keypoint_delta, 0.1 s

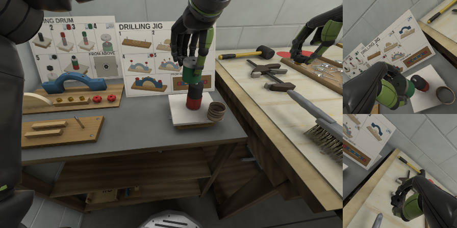R 391 151 397, 0 100 -1, -10 1 99, 27, tips 14 24 125, 24 67 125, 6 65 125, -10 43 55, -22 42 50. L 58 152 338, 0 100 0, 23 0 -97, 45, tips 15 -18 124, 22 -77 126, 4 -78 125, -12 -71 122, -27 -73 109. Base. Head 7 45. Camera 321, 0 70 71, 100 0 0

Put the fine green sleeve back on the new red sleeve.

R500500500499501516502500486t503516496i499490497m500495499r500500500l500500500 L520510524496501517503500489t502481496i499515498m500505499r500500500l500500500 B500500500
